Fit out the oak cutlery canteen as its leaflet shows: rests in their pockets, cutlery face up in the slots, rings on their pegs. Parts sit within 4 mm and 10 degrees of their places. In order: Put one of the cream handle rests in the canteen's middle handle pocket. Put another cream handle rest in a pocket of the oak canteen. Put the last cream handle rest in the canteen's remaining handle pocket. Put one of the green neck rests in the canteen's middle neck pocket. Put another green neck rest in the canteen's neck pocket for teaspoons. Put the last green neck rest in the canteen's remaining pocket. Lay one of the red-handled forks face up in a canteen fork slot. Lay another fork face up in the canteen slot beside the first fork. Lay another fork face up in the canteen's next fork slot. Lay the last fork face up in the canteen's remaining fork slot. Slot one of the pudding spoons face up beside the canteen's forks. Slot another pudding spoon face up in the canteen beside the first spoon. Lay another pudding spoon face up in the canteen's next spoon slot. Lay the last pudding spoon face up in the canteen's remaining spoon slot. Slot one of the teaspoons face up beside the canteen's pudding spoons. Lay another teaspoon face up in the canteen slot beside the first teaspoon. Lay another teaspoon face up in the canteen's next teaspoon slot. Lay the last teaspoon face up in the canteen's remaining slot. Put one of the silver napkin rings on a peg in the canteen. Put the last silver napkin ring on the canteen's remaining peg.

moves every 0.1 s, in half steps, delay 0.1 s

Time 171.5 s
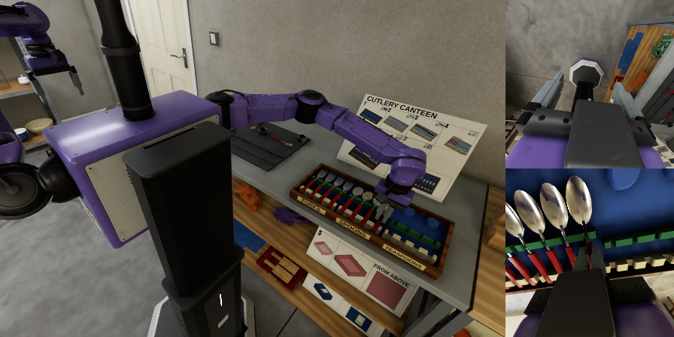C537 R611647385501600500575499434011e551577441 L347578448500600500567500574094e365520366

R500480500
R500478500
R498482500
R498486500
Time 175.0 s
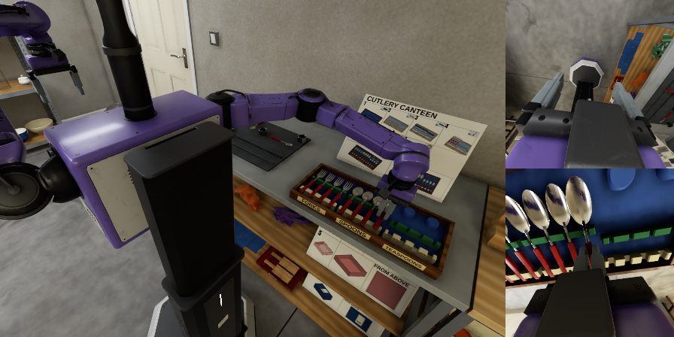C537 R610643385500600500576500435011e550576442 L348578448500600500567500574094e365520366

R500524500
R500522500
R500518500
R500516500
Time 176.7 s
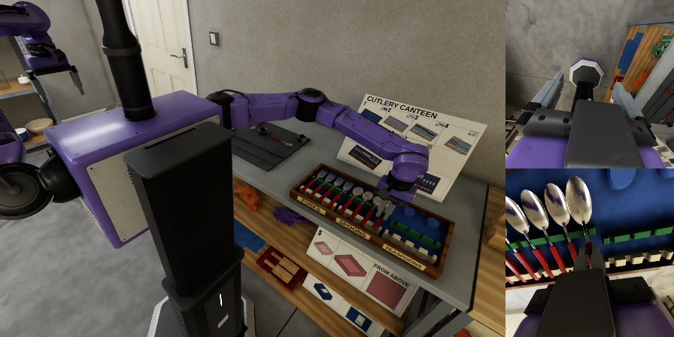C537 R610643385500600500575500434011e550576442 L348578448500600500567500574094e365520366

hold
hold
hold
R500510500500498500500
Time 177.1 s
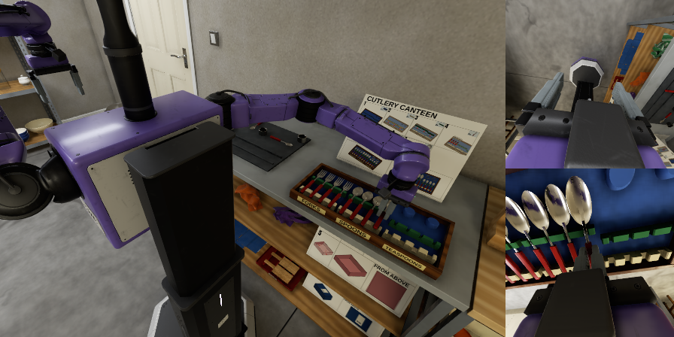C537 R610643385500600500575500434011e550577442 L348578448500600500567500574094e365520366

R500520500
R500524500
R500522500
R500518500
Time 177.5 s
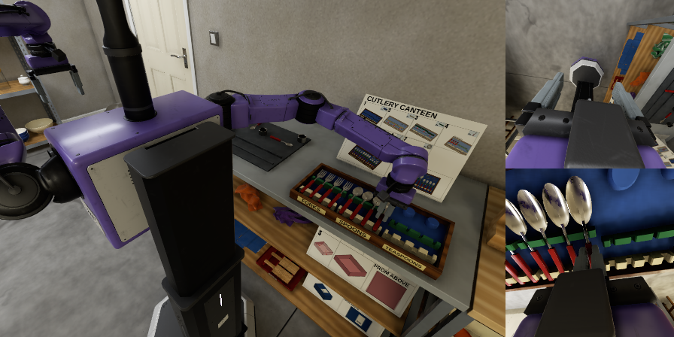C537 R610646385500600500576500435011e550578442 L348578448500600500567500574094e365520366

R500516500
R500516500
R500518500
hold
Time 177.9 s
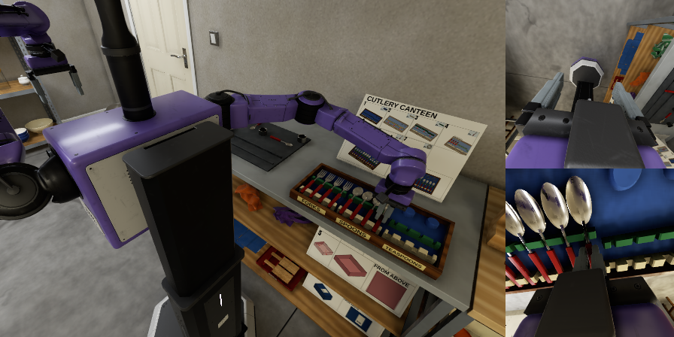C537 R610647385501600500576499435011e550578441 L347578448500600500567500574094e365520366

hold
R500502500
R498488500
R500482500
R500478500
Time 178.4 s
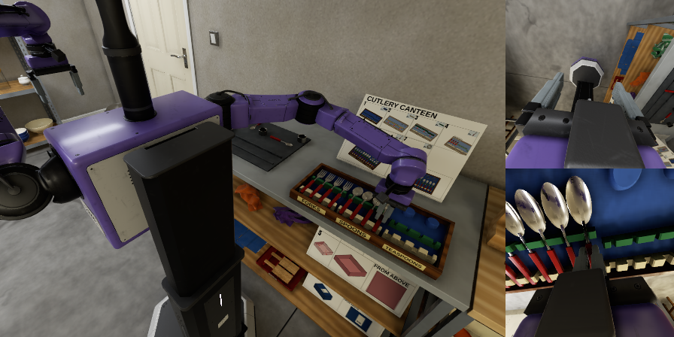C537 R610647385500600500576500435011e550578442 L348578448500600500567500574094e365520366

R500480500
R498484498
hold
hold
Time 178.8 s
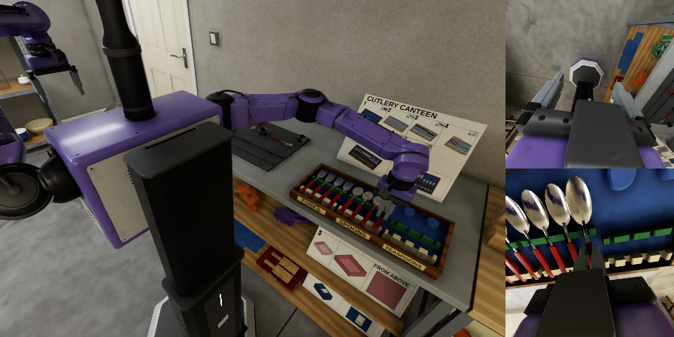C537 R610643385500600500576500434011e550576442 L348578448500600500567500574094e365520366

hold
hold
hold
R500508500
R500518500500502500500
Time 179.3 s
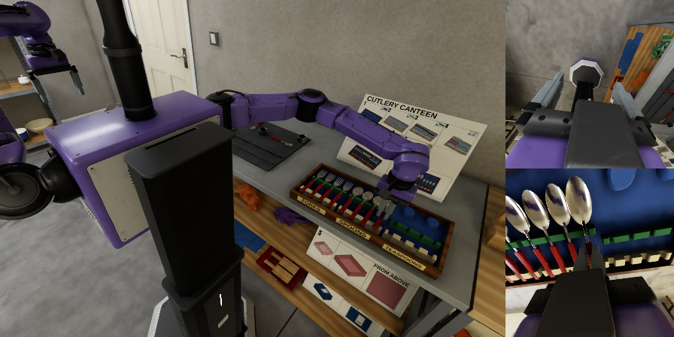C537 R610643385500600500576500435011e550576442 L348578448500600500567500574094e365520366

R500524500
R500522500
R500518500
R500516500
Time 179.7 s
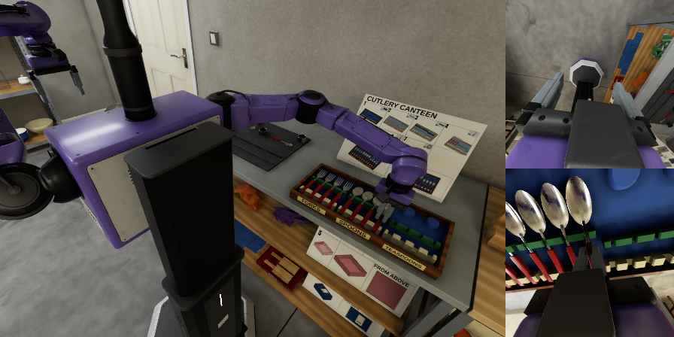C537 R610647385500600500575500434011e550577442 L348578448500600500567500574094e365520366

R500516500
R500516500
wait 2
R500502500
R498486500
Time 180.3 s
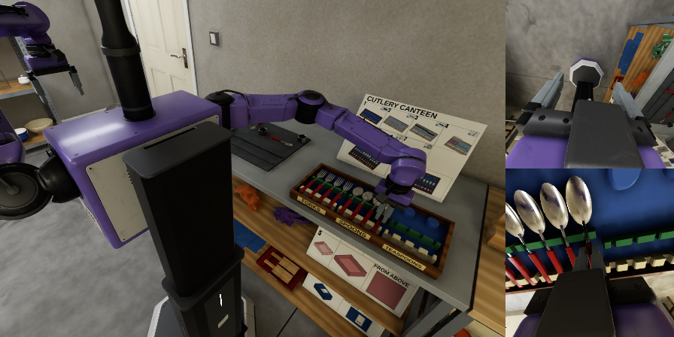C537 R610647385501600500575499434011e550578441 L347578448500600500567500574094e365520366

R500480500
R500478500500500500500
R498484500
R498486500
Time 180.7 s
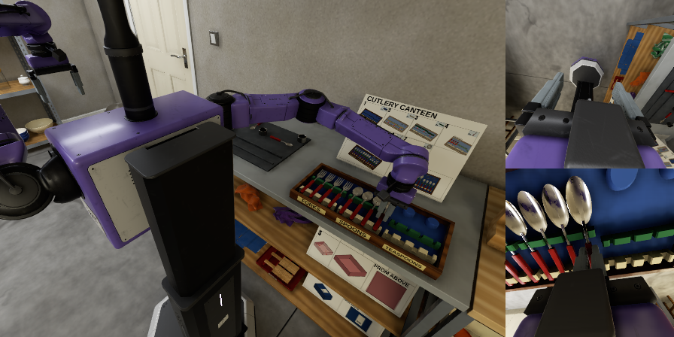C537 R611645385500600500575500434011e550576442 L348578448500600500567500574094e365520366

hold
hold
hold
hold
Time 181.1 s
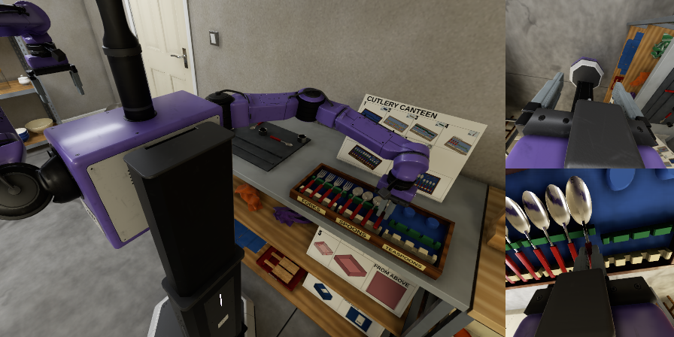C537 R610643385500600500575500434011e550576442 L348578448500600500567500574094e365520366

hold
R500508498500498500500
R502518498
R502524498
R502522498e499514494
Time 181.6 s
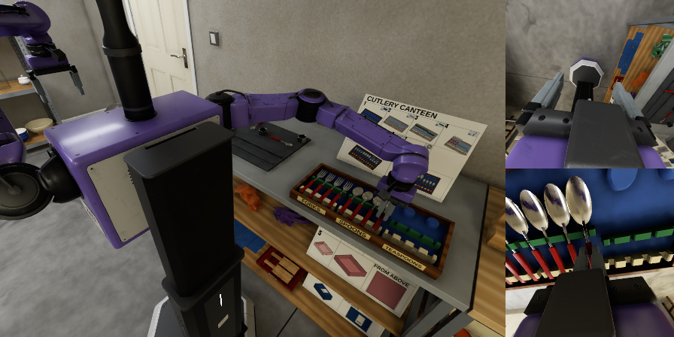C537 R610644385500600500576500434011e550576442 L348578448500600500567500574094e365520366

R502518498e500516496
R500516498
R500514500
R500516500
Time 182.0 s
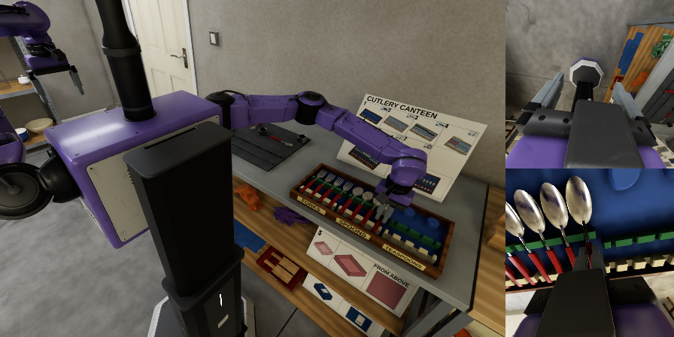C537 R611647385500600500575500434011e551578441 L347578448500600500567500574094e365520366

hold
hold
R500500500
R500486500
R500480500
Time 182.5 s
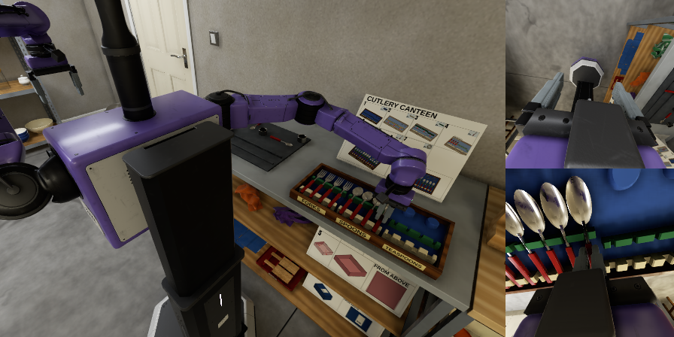C537 R611647385501600500575499434011e550578441 L347578448500600500567500574094e365520366

R500478500
R500482498
R500486498500500500500
R502492500
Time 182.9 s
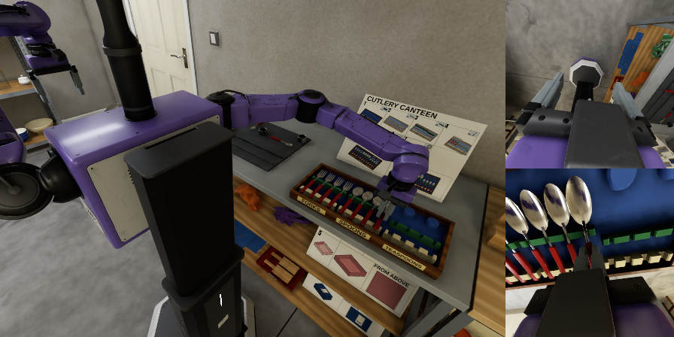C537 R610644384500600500576500435011e550577442 L348578448500600500567500574094e365520366

hold
hold
hold
hold
R498508500
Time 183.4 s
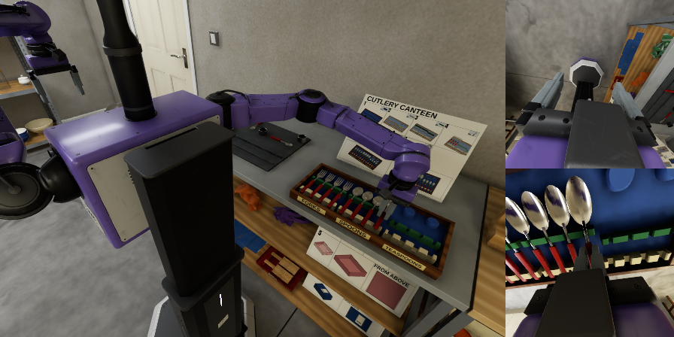C537 R611643385500600500575500434011e550577442 L348578448500600500567500574094e365520366

R498518500
R498524500
R500522500
R500518500
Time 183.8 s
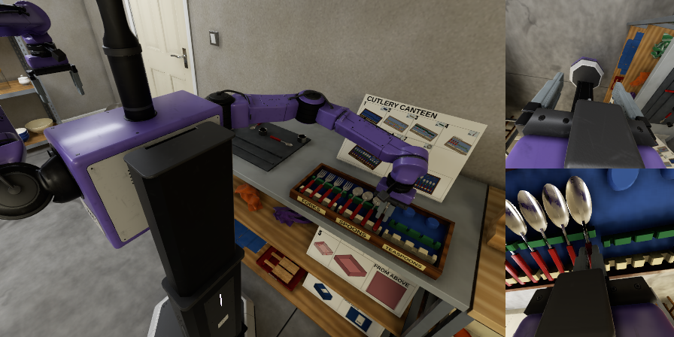C537 R611646385500600500575500434011e550577442 L348578448500600500567500574094e365520366

R500516500
R500514500
R500516500
hold
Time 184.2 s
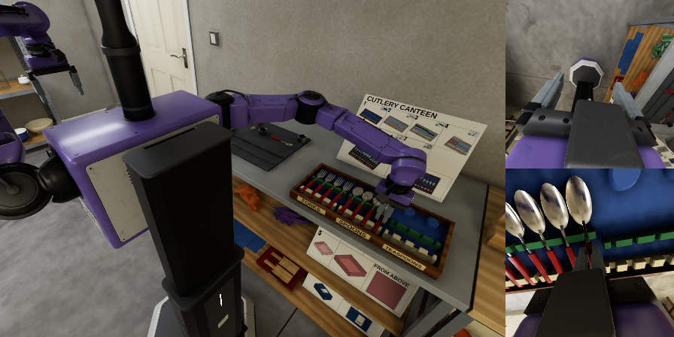C537 R611647385501600500576499434011e551578441 L347578448500600500567500574094e365520366

hold
R498500500
R498486500
R500480500
R502478500
R500482498
